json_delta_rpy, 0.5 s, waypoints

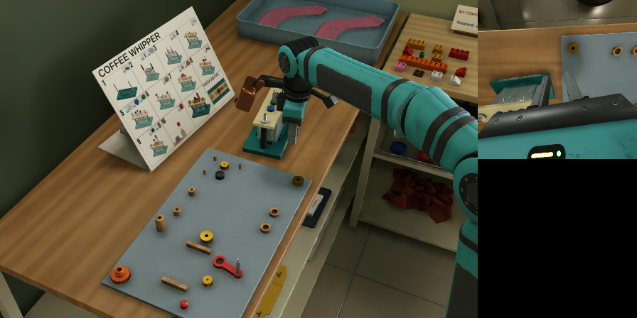R 421 -532 126, 0 0 -100, 16 99 0, 29. Camera 458 527 980, 7 -74 -67, -100 -10 1

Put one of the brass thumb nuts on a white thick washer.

{"arm": {"position": {"x": -15.0, "y": 41.2, "z": -24.4}, "rotation": {"roll": 0.1, "pitch": 0.2, "yaw": 31.3}}}
